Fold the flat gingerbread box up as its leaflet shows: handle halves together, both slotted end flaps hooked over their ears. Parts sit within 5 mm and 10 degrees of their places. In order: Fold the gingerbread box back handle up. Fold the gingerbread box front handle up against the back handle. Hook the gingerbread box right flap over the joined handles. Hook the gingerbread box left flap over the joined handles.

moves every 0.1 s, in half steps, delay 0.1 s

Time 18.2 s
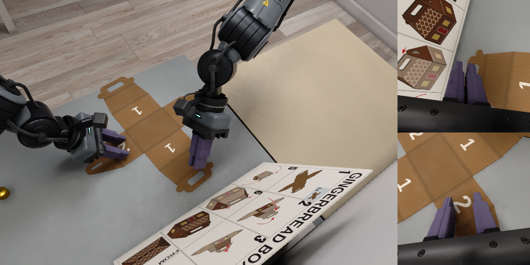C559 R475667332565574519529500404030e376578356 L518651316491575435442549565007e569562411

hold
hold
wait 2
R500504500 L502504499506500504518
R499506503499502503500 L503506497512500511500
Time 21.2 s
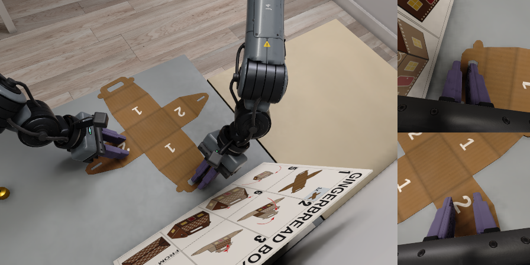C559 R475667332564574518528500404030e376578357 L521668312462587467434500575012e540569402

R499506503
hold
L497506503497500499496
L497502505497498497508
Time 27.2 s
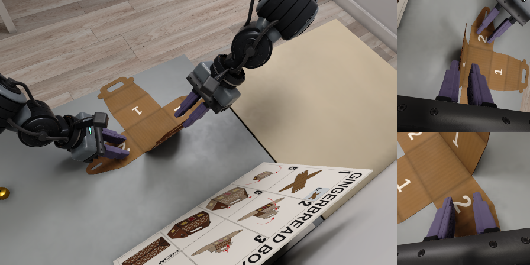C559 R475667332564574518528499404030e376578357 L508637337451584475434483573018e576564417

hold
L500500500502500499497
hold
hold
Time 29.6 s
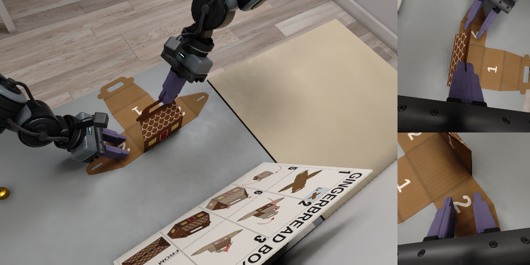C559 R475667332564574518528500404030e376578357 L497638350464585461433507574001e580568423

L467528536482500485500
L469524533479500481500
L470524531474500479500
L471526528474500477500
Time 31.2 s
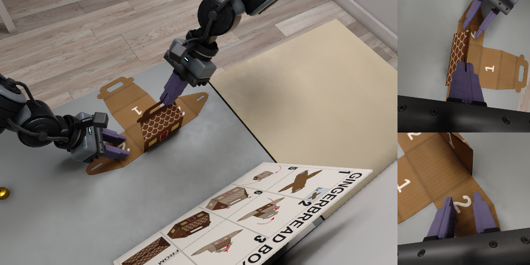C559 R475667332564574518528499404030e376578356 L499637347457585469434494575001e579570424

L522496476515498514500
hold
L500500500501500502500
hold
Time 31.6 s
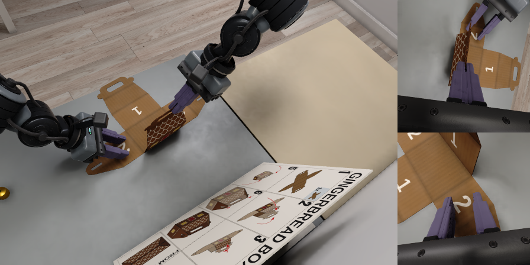C559 R475667332564574518528499404030e376578356 L503636342451584477434482573005e577568420

hold
hold
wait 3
L501500502
hold
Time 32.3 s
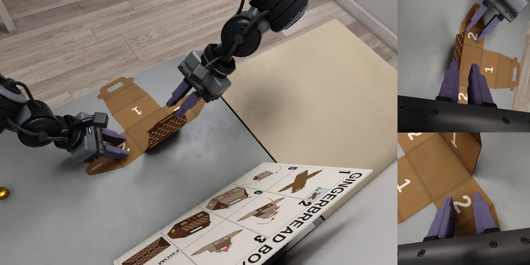C559 R475667332564574518528499404030e376578356 L503636342450583477435481573018e577568420

hold
L499474504
L493448511497500499500
L474442529492500496500
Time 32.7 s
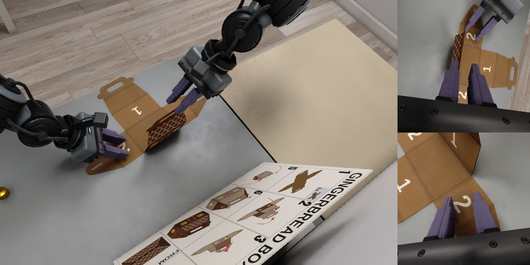C559 R475667332564574518528499404030e376578356 L503632343450583476434482573018e578567421

L452454553490500495500
L439484566488498495500
L432514570490500495500
L430534571492500494500
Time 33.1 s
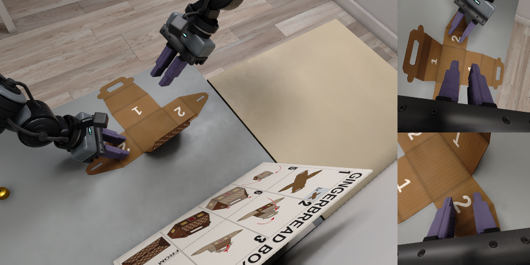C559 R475667332564574518528499404030e376578356 L490626357454583469433491574018e580569424

L431544566494500494500
L432552564496500493500
L433554559496500495500
L436560556498500494500
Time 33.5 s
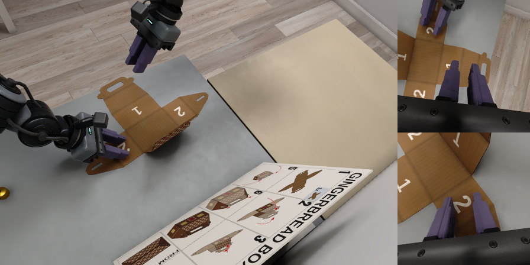C559 R475667332564574518528499404030e376578356 L475637371458584465433498574018e574578425

L437568552500500494500
L440576542501500496500e451552509
L450582533503500495500
L466576524
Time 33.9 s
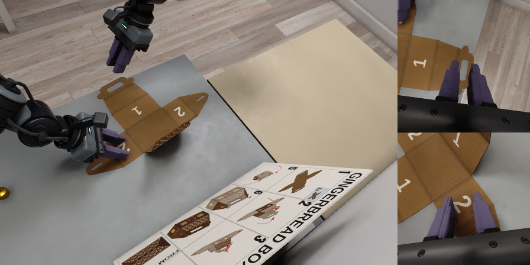C559 R475667332564574518528499404030e376578356 L462654380462586466433500574018e563589426

L480562511501500497500
L491550505
L496540501
L499528503
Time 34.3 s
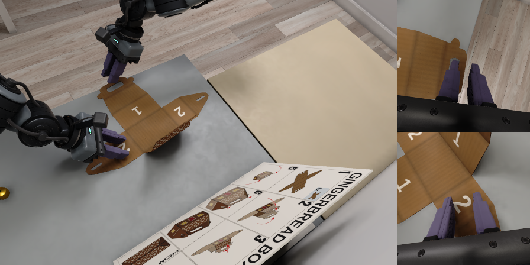C559 R475667332564574518528499404030e376578356 L459665382463587466433500574018e559592427

L500520500
hold
L501506502
hold
hold
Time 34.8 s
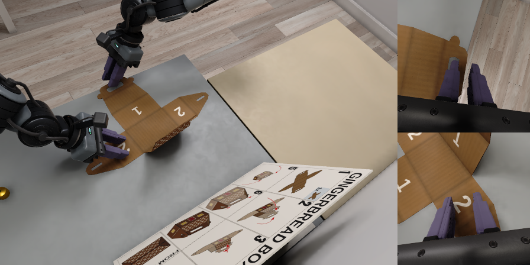C559 R475667332564574518528499404030e376578356 L459668382463586466433501574018e559593428

L502506499
L503506497502500499497
hold
hold
L502506499500500500497
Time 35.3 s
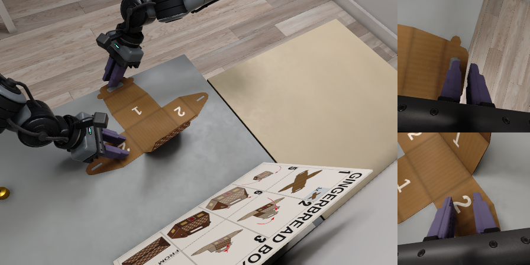C559 R475667332564574518528499404030e376578356 L459668381463587466433500574015e558593427

hold
L501506502500500500497
hold
hold
hold
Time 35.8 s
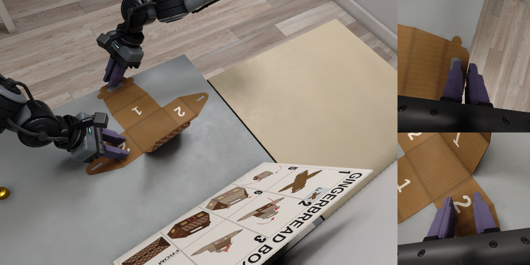C559 R475667332564574518528499404030e376578356 L459668381463587466433501574011e559593427

L501498502505500503500
L501490502509500508500
L502476499516500516500
L503466497524500522500
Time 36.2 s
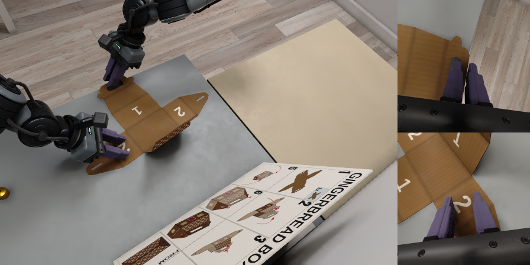C559 R475667332564574518528499404030e376578356 L459666381459586470433494574011e559593428

L504462494526500523500
L508462493527500525500
L510462491525500526500
L511462488524500524500
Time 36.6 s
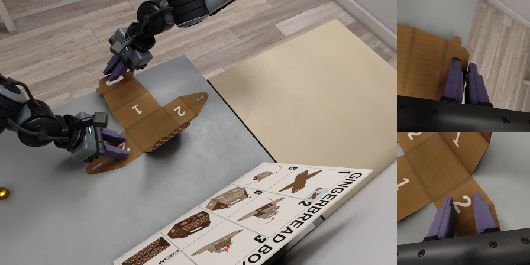C559 R475667332564574518528499404030e376578357 L461657380442581490438463569011e563589427

L511462488521500521500
L511468488518500517500
L508482491512500513500
L503494497
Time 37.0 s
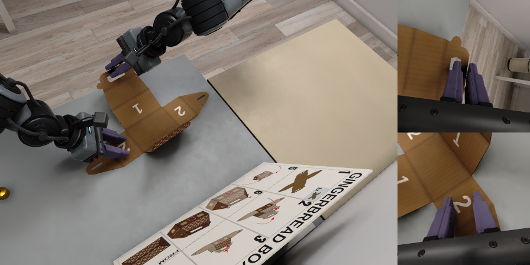C559 R475667332564574518528500404030e376578357 L463650377431572502444445562011e565587426

L495512504491500492500
L489530512481500481500
L488538514476498478500
L489536512474500479500
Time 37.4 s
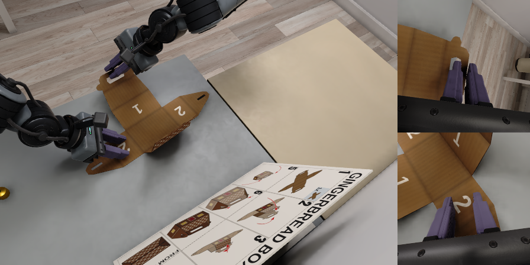C559 R475667332564574518528500404030e376578356 L462654379438578495440457567011e564588426

L493536511476500476500
L492534509476500476507
L494530508476500478500
L496524506477500480500
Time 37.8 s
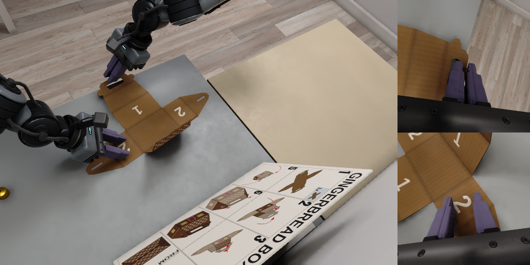C559 R475667332564574519528500404030e376578356 L460662381452585478434482573008e562591427

L499522503482500483500
L501520502485500486500
L500510500491500492500
hold
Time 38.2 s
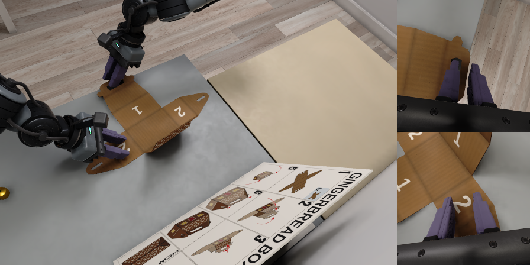C559 R475667332564574518528499404030e376578356 L460667381463587467433500574018e559592427

L500500500
hold
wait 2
L501506504
L501508504500500500497
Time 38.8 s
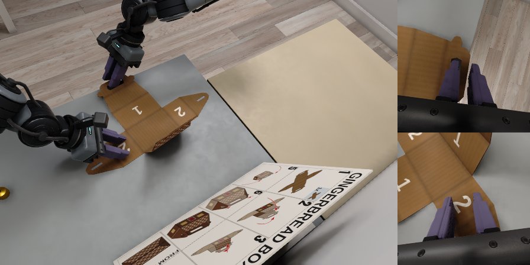C559 R475667332564574518528499404030e376578356 L460667381463587466433500574018e559592427

L501506504
hold
L500500500500500500497
hold
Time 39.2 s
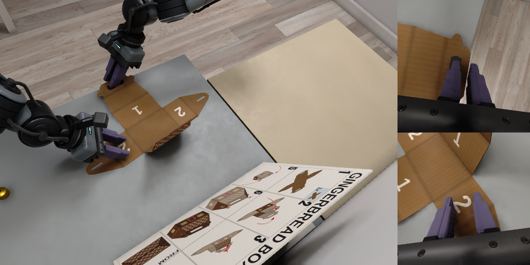C559 R475667332564574518528499404030e376578356 L460668381463587467433500574012e559593428

L500500500500500500497
hold
hold
L500498500
L500486500497500497500
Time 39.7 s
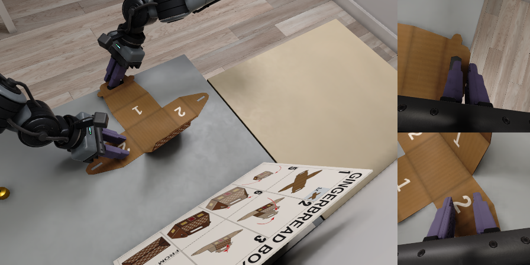C559 R475667332564574518528499404030e376578356 L460668381463587467433500574011e559593428

L503468497494500494500
L510444491491500490500
L513428483488500489500e506484487
L519428479486500488500e504484486
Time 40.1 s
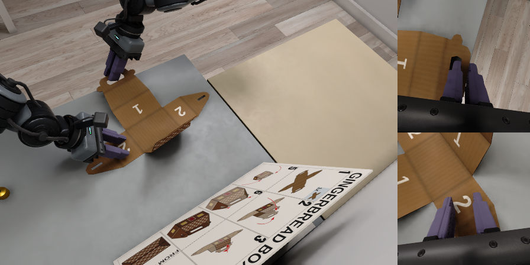C559 R475667332564574519528499404030e376578356 L461658380467586462434508574011e560591426

L524438476485500486507e503484484
L524448476488500487500
L523456474491500492500
L528462470494498496500
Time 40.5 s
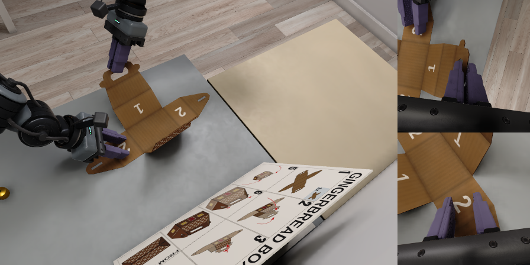C559 R475667332564574519528499404030e376578357 L466645374475584453435521573016e561587423

L532468469497498497500
L535478472498500501500
L541488476501502504500
L543492484502502506500
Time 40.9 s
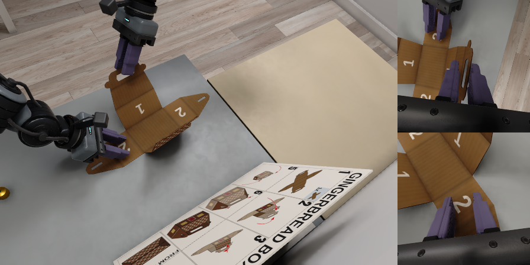C559 R475667332564574519528499404030e376578357 L474639368475584451435523573018e564583422

L539494492502500508500
L533498498504500507500
L525498500504500505500
L513498500
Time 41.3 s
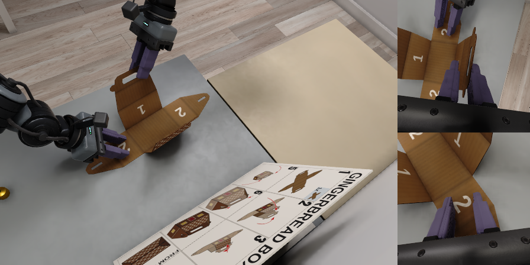C559 R475667332564574519528500404030e376578356 L482637366471583453435518573018e573580426

L504500501
hold
L500500500500500500497
hold
hold
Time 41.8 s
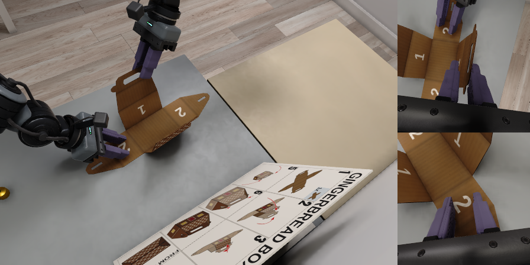C559 R475667332564574519528500404030e376578357 L483637366470583454435518573015e575579427

L500502500500500500497
hold
L499500503500500500497
hold
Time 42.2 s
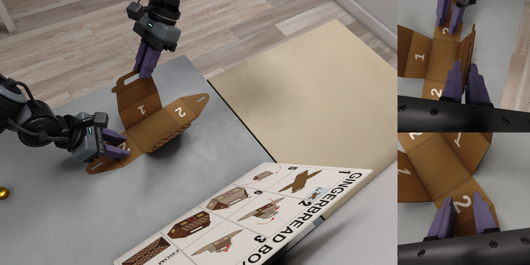C559 R475667332564574519528500404030e376578357 L483637366470583454435518573008e574579427

L500500500500500500497
hold
L500500500500500500497
hold
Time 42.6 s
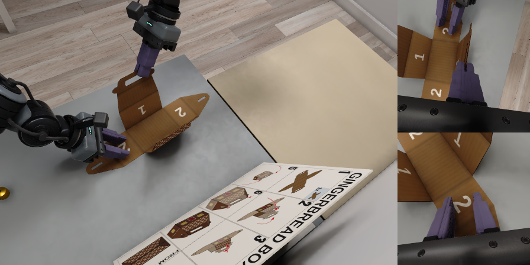C559 R475667332564574519528499404030e376578357 L483637366470583454435518574001e575579427

hold
L500500500500498500508
L500500500500498500490
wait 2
L501502502500500500508
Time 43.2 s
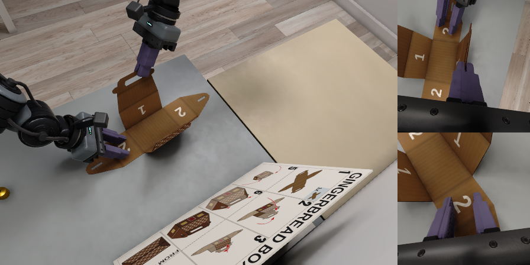C559 R475667332564574519528499404030e376578357 L483637366470583454435518574001e574579427

hold
L501502502500500500490
hold
L500500500500498500508
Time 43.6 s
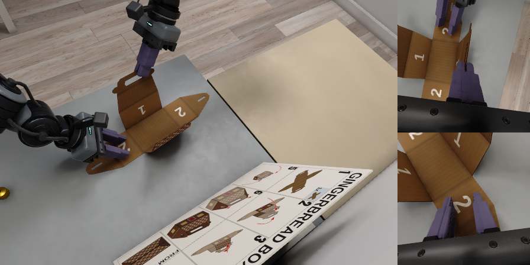C559 R475667332564574519528499404030e376578356 L483637366470583454435518574001e575579427

hold
hold
L514500485511502509490
L527498473520502517500
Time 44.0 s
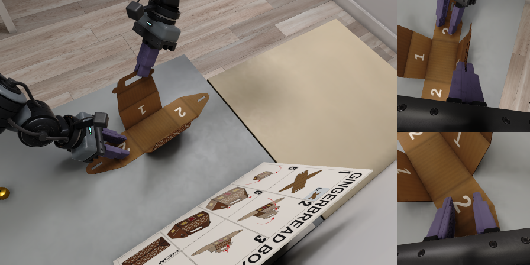C559 R475667332564574518528499404030e376578357 L483637366469584455435516574001e574579427

L533498466514500512500
L530506467506500506500
L531514467506500506500
L531518467509500508500
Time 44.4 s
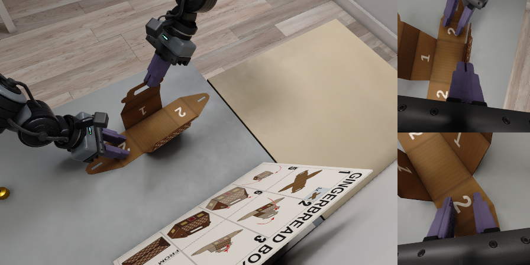C559 R475667332564574519528500404030e376578357 L489637358462585463435503576001e577576427

L528518470509500508500
L524516476508500506500
L519512481506500504500
L515508487503498501540
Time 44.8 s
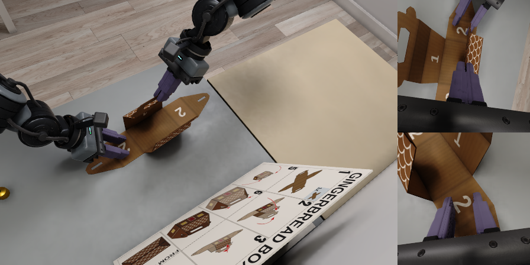C559 R475667332564574519528500404030e376578357 L495640351457585469435495576001e577575426

L507504496491500492540
L501502502479500481540
L499498504476500476540
L502494499474500477540
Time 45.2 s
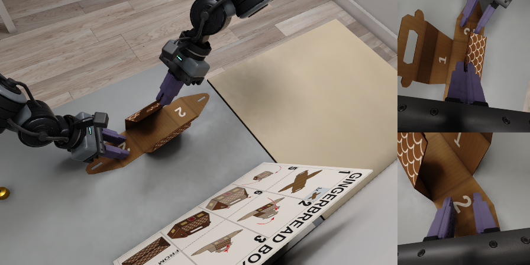C559 R475667332564574519528500404030e376578357 L496641350464585461435507575011e578575427

L506490494474500477540
L510488491474500477540
L514484485474500479540
L517482482479498481540
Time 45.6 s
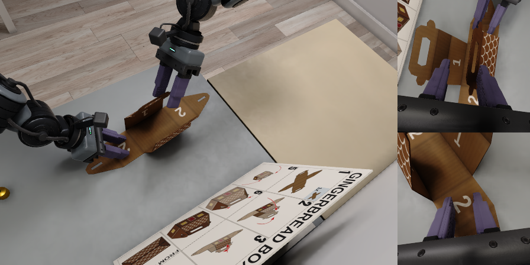C559 R475667332564574519528499404030e376578356 L498639349478580444438533571051e579575428

L520482477488498489536
L521484474
L525492473501500502500
L523500474506500504500
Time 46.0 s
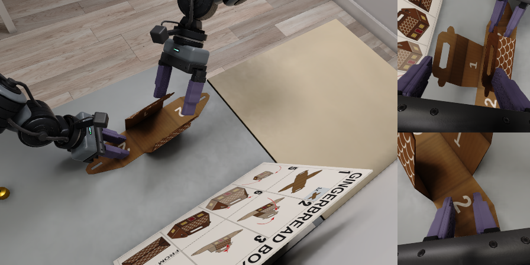C559 R475667332564574519528500404030e376578357 L503635342484577438440542568094e580572427

L517508480514502512500
L507512489521502521500
L503514497526500523500
L501514502526500523460
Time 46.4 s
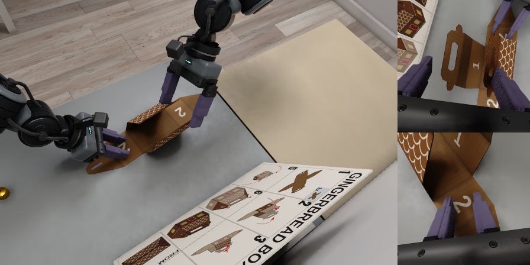C559 R475667332564574519528500404030e376578357 L506637339475582448437527573094e580572426

L497514505526500523460
L493516511526500521460
L483506520517500513500
L474496529506500504460
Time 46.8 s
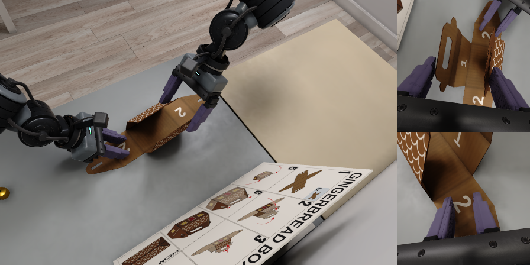C559 R475667332564574519528500404030e376578357 L505640341461585464434502575077e578572424

L471492534500500500460
L471494534500500500490e499514511
L474496529500500500490
L478498524500500500490
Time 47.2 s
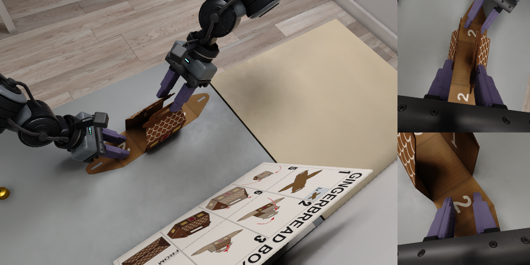C559 R475667332564574519528500404030e376578356 L498638348460585465434500575030e578574426

L486500515500500500490
L490500509500500500467
L496500506
L499500503
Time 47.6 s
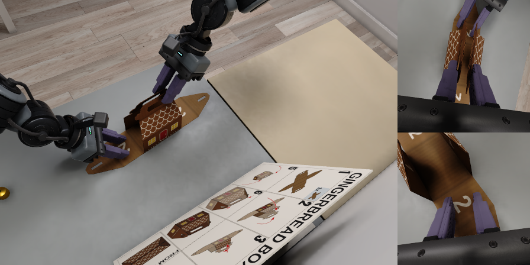C559 R475667332564574519528500404030e376578357 L496638351460585465434501575016e578575426

hold
L500500500500500500494
L500500500500500500494
L500500500500500500495
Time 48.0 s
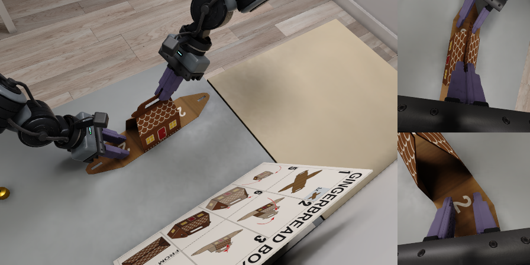C559 R475667332564574519528500404030e376578357 L496638351460585465434501575004e578575426

hold
hold
hold
hold
hold
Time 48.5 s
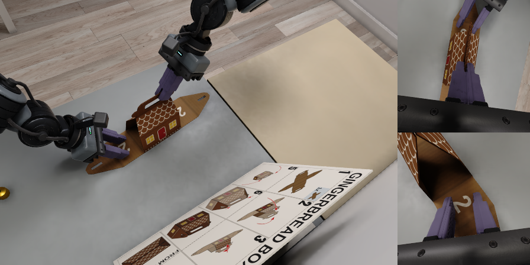C559 R475667332564574519528500404030e376578357 L496638351460585465434501575003e578575426

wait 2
R489484499501500502484 L501496502
R477462495 L501488502500502500500
R461442489499500503500 L501478497499510503500
R445438492499500504500 L505470496499518504500
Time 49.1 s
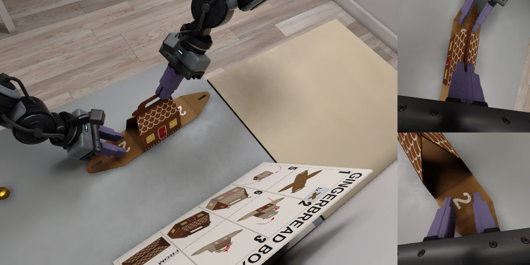C559 R472663332564575519528500404030e373575356 L496637352460585465435501576002e578574426

R430446499499500504500 L510472499497526505500
R421458502497500505500 L512478498496532508500
R414472507498500507500 L512484498496534508500
R414488507498500507500 L511488496496534508500
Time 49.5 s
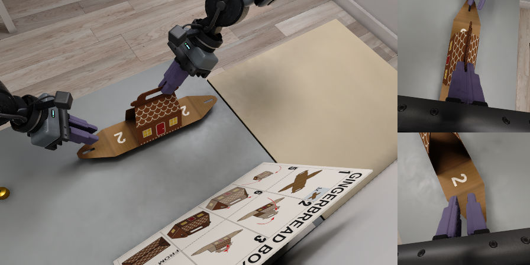C559 R457651331561578517528499404014e361562359 L498631351451582472450500587002e581570426

R420516507500500506500 L510492497497530505500
R435542506500500506500 L508494499499522503500
R466558505 L506498500499512503500
R494562502
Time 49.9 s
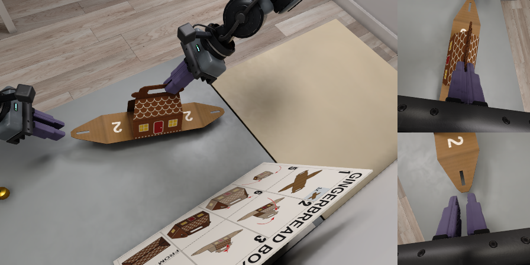C559 R440653333557581516527500404014e354554363 L500629351442580482470500596002e581567424

R505540503
R502514499 L500500500
R497502499
hold
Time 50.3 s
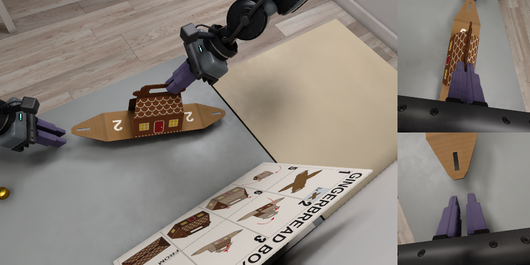C559 R439662333556581516528500404014e356559362 L500629351441579483472500596002e581567424

hold
L500506500
R504500501 L502512499501500502500
R525502507
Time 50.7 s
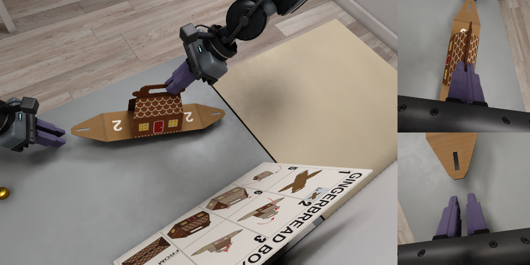C559 R439662333556581516528500404014e356559363 L500629350441579483472500596002e581567424

R544500513 L501504502
R535484512 L498508501499500498500
R516464505 L495514497501500496500
R509460501 L490518495501500496500
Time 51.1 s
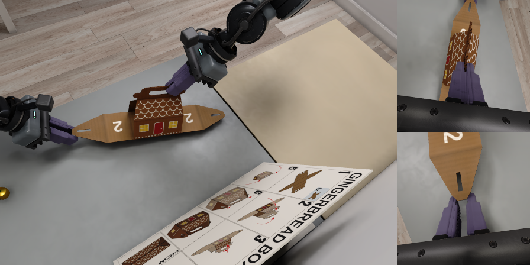C559 R446661335557581516528500404014e358561362 L500631351441579483472500596002e581568424

R520466504 L491522497502500493500
R530470509 L492524501502500493500
R537472511 L493524498502500493500
R544476513 L493526498502500493500
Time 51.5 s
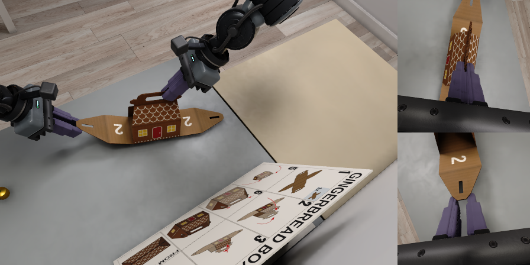C559 R451652336556581516528500404014e358559361 L498637350446582484472500596002e577568421

R549478514 L493524498
R551480515 L497520499501500497500
R549482516 L499516503
R544484513 L499512503
